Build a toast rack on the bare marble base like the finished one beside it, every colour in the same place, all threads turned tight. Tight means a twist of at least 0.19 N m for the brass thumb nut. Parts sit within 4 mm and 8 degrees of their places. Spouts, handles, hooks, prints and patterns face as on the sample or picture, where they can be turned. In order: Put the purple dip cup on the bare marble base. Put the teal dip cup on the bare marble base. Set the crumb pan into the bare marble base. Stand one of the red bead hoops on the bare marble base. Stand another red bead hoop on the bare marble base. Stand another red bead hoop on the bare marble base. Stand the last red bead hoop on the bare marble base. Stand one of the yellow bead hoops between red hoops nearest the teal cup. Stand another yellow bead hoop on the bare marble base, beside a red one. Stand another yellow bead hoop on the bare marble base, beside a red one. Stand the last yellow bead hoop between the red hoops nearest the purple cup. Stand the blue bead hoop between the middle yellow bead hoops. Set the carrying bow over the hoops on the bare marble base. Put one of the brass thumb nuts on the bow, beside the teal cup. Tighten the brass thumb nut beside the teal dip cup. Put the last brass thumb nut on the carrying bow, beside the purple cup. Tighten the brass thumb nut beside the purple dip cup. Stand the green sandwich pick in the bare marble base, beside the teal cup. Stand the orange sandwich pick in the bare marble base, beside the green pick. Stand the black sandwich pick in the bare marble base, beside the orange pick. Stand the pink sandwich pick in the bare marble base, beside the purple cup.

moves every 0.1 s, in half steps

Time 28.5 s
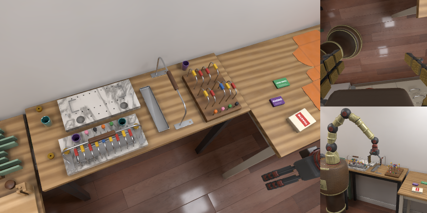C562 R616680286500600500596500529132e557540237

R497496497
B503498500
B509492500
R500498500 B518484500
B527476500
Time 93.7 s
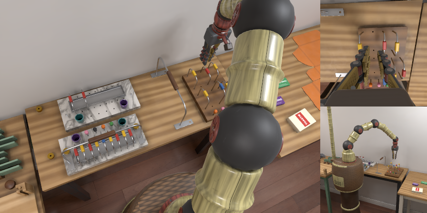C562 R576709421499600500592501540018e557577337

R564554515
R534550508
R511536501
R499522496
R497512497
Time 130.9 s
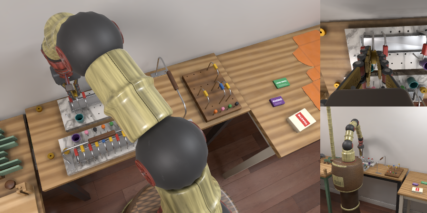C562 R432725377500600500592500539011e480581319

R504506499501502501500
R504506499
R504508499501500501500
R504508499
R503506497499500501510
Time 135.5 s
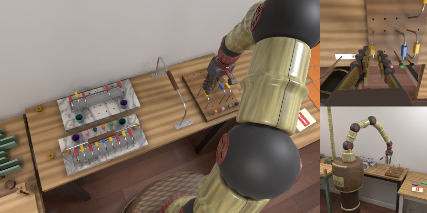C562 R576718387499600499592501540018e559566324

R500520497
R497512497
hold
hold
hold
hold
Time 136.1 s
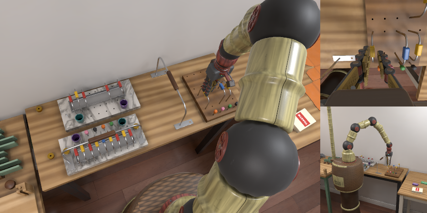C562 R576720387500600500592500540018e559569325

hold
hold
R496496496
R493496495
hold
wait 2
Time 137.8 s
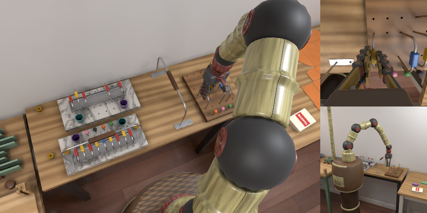C562 R576729387500600500592500540012e560574329

hold
hold
hold
hold
R499480496
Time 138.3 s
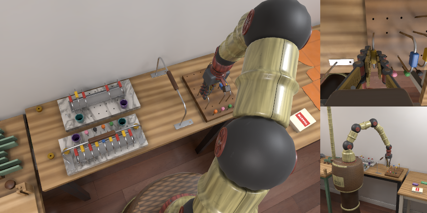C562 R576729387500600500592500540011e560574329

R499462496
R497444497
R497432497
R496416498
R493400498
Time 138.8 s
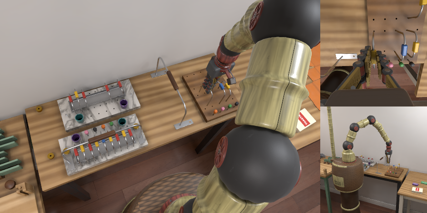C562 R575712387500600501592499540011e558564322

R485390498
R473388497
R458394498
R442402498
R422418497
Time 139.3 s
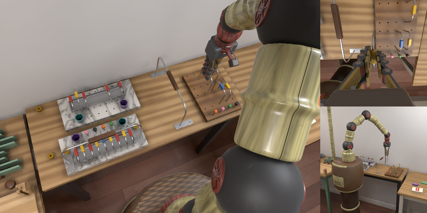C562 R565686387501600501592499540011e551550309

R408436496
R396460494
R390480494
R387500494
R387510494
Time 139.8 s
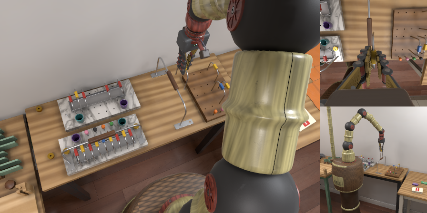C562 R538680386501600500592499540011e539545304

R387518494
R387520494
R388520495
R390520494
R390522494
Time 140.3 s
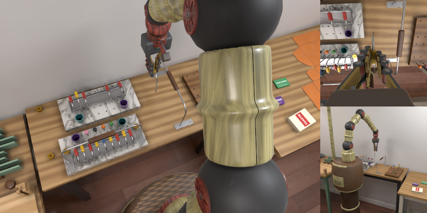C562 R509686385501600500592499540011e526547307

R390522494
R388520495
R390520497500502503500
R391522495
R393524494
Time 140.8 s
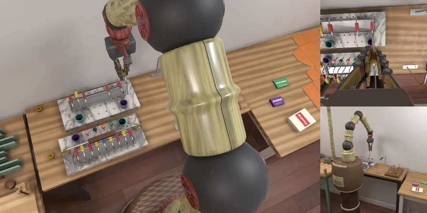C562 R480692384501600499592499539011e513553311

R394528496
R396534494
R400542496
R405550496
R417564497
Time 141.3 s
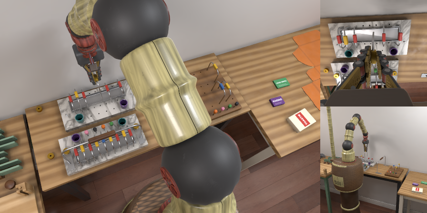C562 R454703383501600499592499539011e497563315

R431572498
R455570497
R476560497
R493544498
R501530499
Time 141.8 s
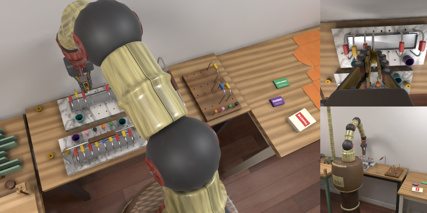C562 R444718382500600500592500539011e488575320

R504516499
R503510497
R501502499
hold
hold
hold
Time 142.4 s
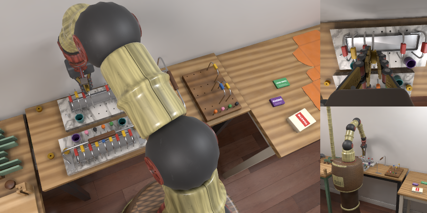C562 R445721382500600500592500539011e487577321

hold
hold
R507496499
hold
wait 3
R501498499
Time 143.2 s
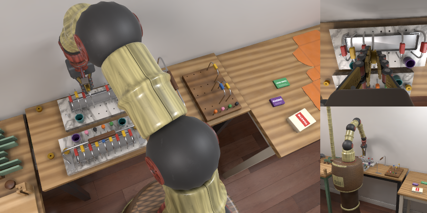C562 R445721383500600500592500539011e488577321

hold
R501500499
hold
hold
hold
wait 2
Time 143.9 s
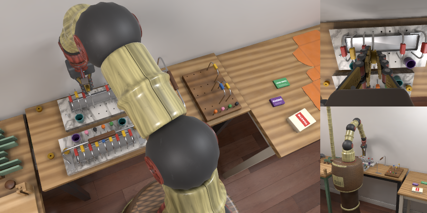C562 R445722383500600500592500539011e487578322

R501500499
R501504499
R501506499
R503506497
R503508497
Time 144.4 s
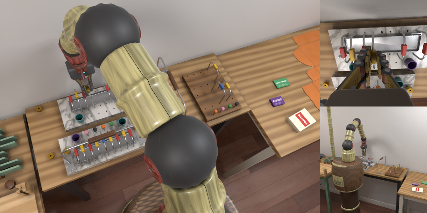C562 R445724383500600500592500539011e487579322

R503508497
R504508499501500501500
R504508499
R506508497500500503500
R504506499
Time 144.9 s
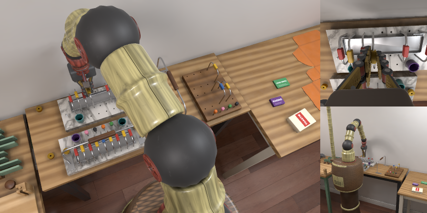C562 R445727382499600500592501539011e487581323

R504506499501500501510
R501504499500500500507
hold
hold
R504496499
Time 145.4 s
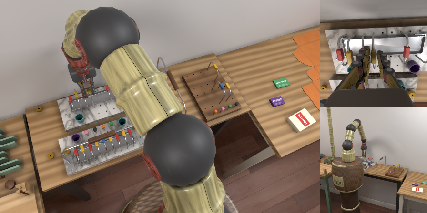C562 R445728383499600500592501539020e486582324

hold
hold
hold
R501478499
R503458497
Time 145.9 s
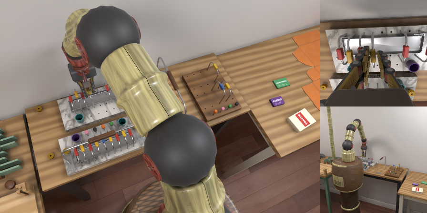C562 R445726383499600500592501539018e487581323

R510426502
R524408503
R547402514
R573414518
R593436526
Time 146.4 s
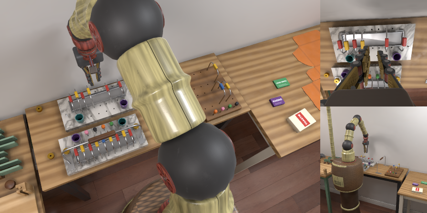C562 R456705386498600500592502539018e496567318

R605456530
R612476532
R614486532
R616494531
R614500532
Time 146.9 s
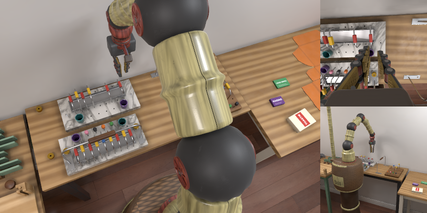C562 R485700394498600500592502539018e511562320

R614504532
R616504531
R616504531
R616504531500498497500
R614504532
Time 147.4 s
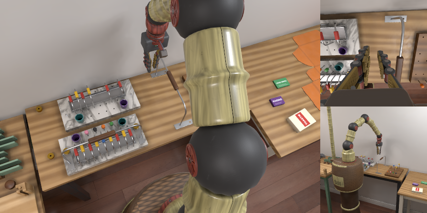C562 R514702403498600499592502540018e525563325

R614504532
R613504530
R613504530
R613504530
R614502532503500497500
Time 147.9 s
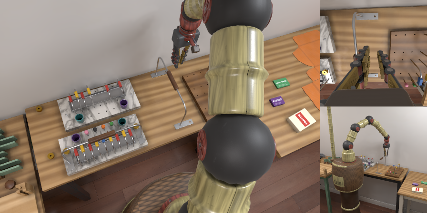C562 R543704412498600499592502540018e540568331

R613504530
R610504530
R610508530
R610510530
R609518529500500497500
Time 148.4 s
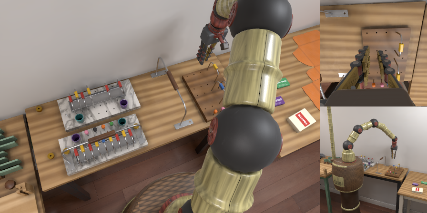C562 R573707421499600500592501540018e555576336

R603522528
R591536523
R573542518
R543544509
R517534504
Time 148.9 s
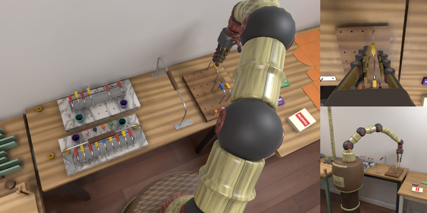C562 R592718427499600499592501540018e566589342

R500522497
R497510497
R497504497
hold
hold
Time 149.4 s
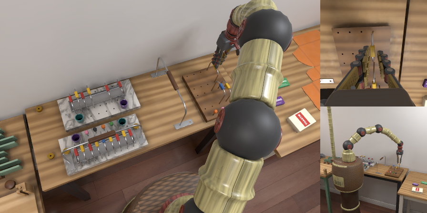C562 R592721427500600500592500540018e567592343

hold
hold
hold
R496494496
R493494495
R493496495
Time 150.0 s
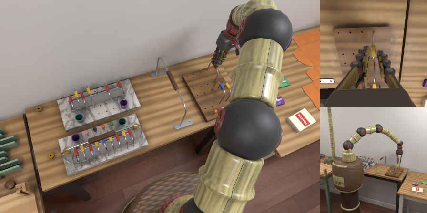C562 R591720427500600500592500540018e566591343

hold
hold
hold
R499508499
R499520499
R497530497
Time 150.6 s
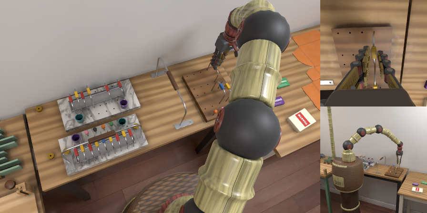C562 R591724427500600500592500540018e566593344

R499528499
R499520496
R499512496500500500482
R499502496
R499500496
